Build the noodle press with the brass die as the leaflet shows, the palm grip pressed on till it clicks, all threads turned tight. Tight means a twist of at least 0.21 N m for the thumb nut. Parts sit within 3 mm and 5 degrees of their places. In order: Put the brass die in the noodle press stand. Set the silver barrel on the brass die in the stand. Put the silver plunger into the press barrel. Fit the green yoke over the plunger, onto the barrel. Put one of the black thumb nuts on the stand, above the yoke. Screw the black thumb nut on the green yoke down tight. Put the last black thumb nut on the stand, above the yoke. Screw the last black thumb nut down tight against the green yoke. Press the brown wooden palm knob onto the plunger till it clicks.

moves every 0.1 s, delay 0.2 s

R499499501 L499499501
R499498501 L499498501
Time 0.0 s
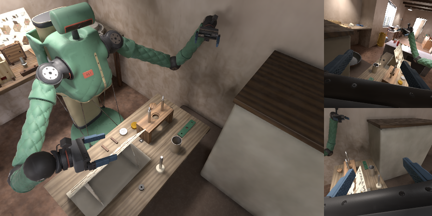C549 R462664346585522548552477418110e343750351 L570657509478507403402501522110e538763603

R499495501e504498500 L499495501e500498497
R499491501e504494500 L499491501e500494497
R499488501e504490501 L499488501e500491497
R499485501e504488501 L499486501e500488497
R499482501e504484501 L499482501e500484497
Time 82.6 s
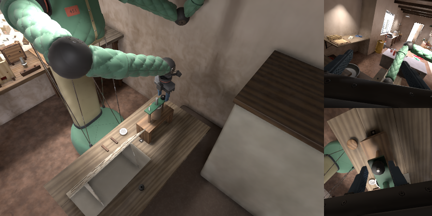C549 R513711452499600500576500435048e435590376 L571557509478507403402500522110e539662604

R498498500500444500500
R499498500500444500500e504503503
R499499500501445500500
R499499500501445500500
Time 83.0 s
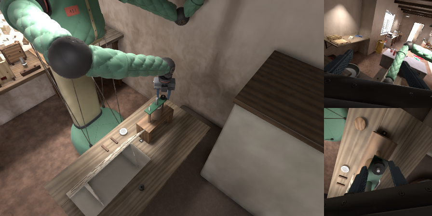C549 R512711452499600500600501510048e435590376 L571557509478507403402500522110e539662604

R498499500500443500500e504506503
R498498500500443500500
R498498500500443500500e505504504
R498499500500444500500
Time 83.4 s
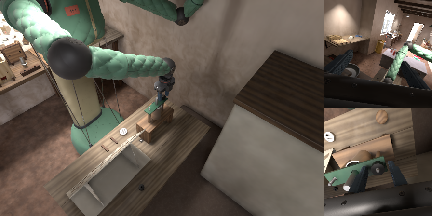C549 R513711452500600500563500578048e435590376 L571557509478507403402500522110e539662604

R499499500500445500500
R498499500500448500500e504506503
R498498499500467500500
R498498500500487500500
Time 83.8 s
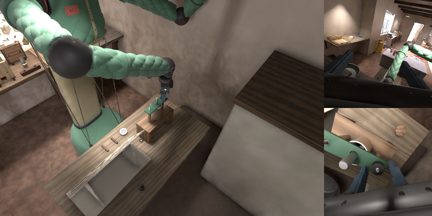C549 R513711453500600500486500599048e435590376 L571557509478507403402500522110e538662604

hold
hold
R499499500500500500460
R499499500500500500460
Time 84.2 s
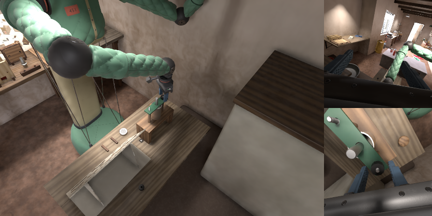C549 R512711453500600500458500591048e435590376 L571557509478507403402500522110e538662604

R498499500500500500460
R498498499500501500461
hold
hold
R498498500500503500500
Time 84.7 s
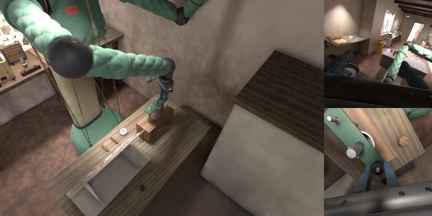C549 R513711452499600500458500591028e435590376 L571557509478507403402500522110e538662604

R498498500500522500500
R498498500500543500500e504506503
R498498501500554500500
R498498501500557500500
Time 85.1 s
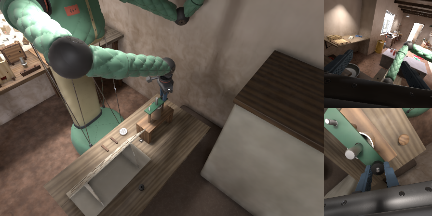C549 R513711452499600500469500595028e435590376 L571557509478507403402500522110e538662604

R498498501500556500500e504505503
R498498501499556500500
R499498501499556500500
R499498501499557500500e504506503
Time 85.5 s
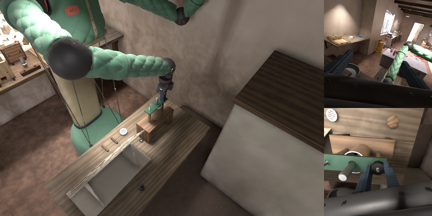C549 R513711452499600500546500589028e435590376 L571557509478507403402500522110e538662604

R499498500499556500500
R499498500499555500500e505504504
R499498500499555500500
R499498500499556500500
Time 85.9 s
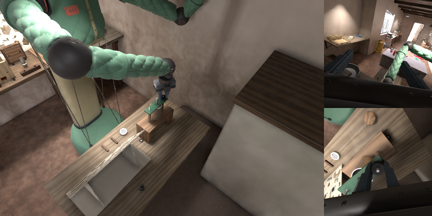C549 R513711452499600500596500528028e435590376 L571557509478507403402500522110e538662604

R499498500499556500500e505506504
R499498500499557500500
R499498500499557500500e505504504
R499498500499556500500
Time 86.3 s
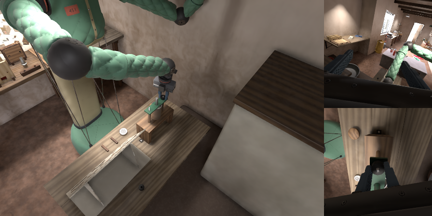C549 R513711452499600500587501451028e435591375 L571557509478507403402500522110e538662604

R499498499499556500500e505503504
R499498499499556500500
R499498499499556500500
R499498499499556500500e504504504
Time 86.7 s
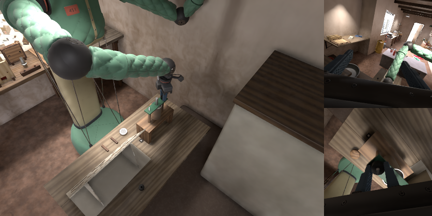C549 R513711452499600500524500403028e435590376 L571557509478507403402500522110e538662604

R499498499499556500500
R499498499499556500500
R498498499498556500500
R498498499498556500500e506502505
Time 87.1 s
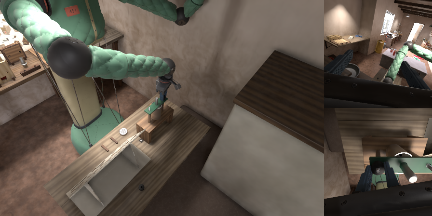C549 R513711452499600501446500416028e435590376 L571557509478507403402500522110e539663604

R498498499499557500500
R498498499499557500500
R498498499499556501500e506504505
R498498500499553501500
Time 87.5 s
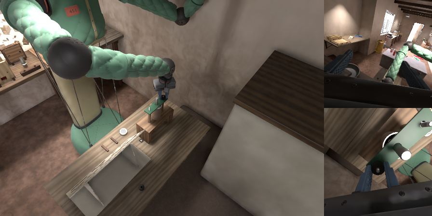C549 R513711452500600501402500480028e435590375 L571557509478507403402500522110e539662604

R498498500499534501500
hold
hold
hold
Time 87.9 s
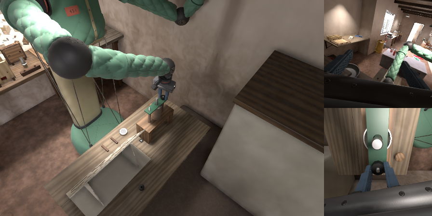C549 R513711452500600500412500547028e435590376 L571557509478507403402500522110e539662604

hold
R498498499500500500520
hold
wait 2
R498499500500497500500
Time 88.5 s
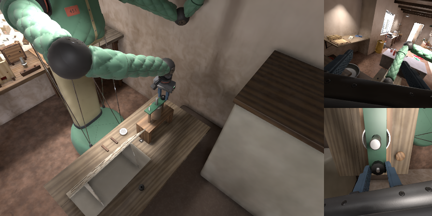C549 R513711452500600500412500548045e435590376 L571557509478507403402500522110e539662604

R498499500500478500500
R499499500500457500500
R499499500500446500500e505504504
R498499500500444500500
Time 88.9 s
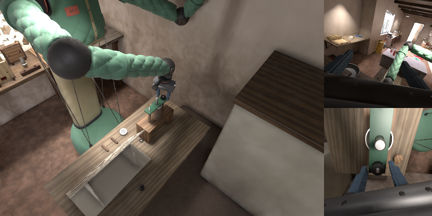C549 R512711452500600500404500529048e435590375 L571557509478507403402500522110e539662604

R498498500500443500500
R498499500500443500500e504506503
R499498500500444500500
R499498500500444500500
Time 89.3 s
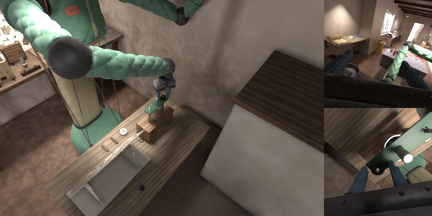C549 R512711452499600500413499451048e435590376 L571557509478507403402500522110e539662604

R498499500501444500500e504505503
R498499500501444500500
R499498500500444500500
R499499500500445500500e504505503
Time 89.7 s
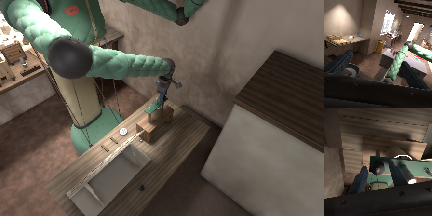C549 R513711452499600500475500403048e435590376 L571557509478507403402500522110e539662604

R499499500500444500500
R498499499501444500500
R498498499501443500500e503506502
R498498499500444500500
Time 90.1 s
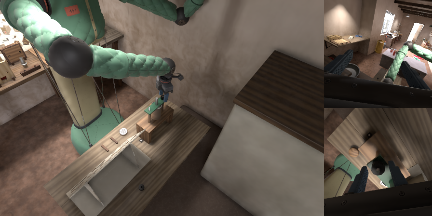C549 R513711452499600499552500415048e436590376 L571557509478507403402500522110e539662604

R499498500500444500500
R498499501500444500500e504507503
R499499500501443500500
R499499500501444500500e504505503
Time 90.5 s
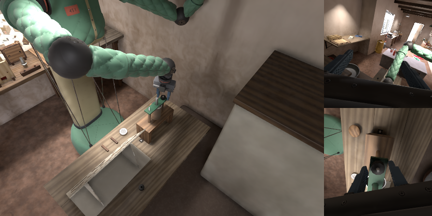C549 R513711452499600500598501479048e435590376 L571557509478507403402500522110e538662604

R498499499500444500500
R498498500500444500500
R498499500500444500500
R499498500500443500500e504506503
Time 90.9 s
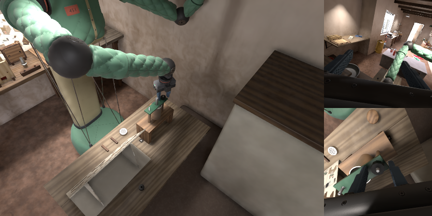C549 R513711452500600500583500556048e435590376 L571557509478507403402500522110e538662604

R499498500500444500500
R499498500500445501500e505504504
R498499500500444501500
R498499500501447500500e504506503
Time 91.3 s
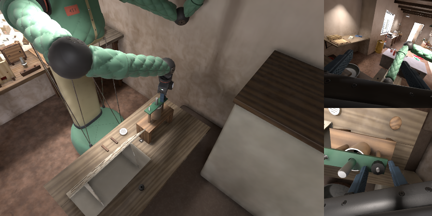C549 R513711452500600500517500599048e435590376 L571557509478507403402500522110e538662604

R498499500501467500500
R498498499500486500500
R498499500
hold
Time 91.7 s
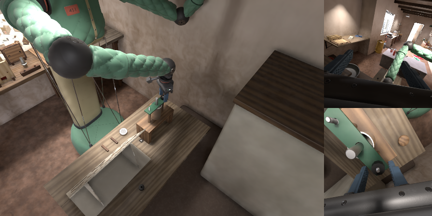C549 R513711452499600500458500591048e435590376 L571557509478507403402500522110e538662604

R499499500
hold
R498498500500500499460
R498498500500500499460
R498499500500500500460
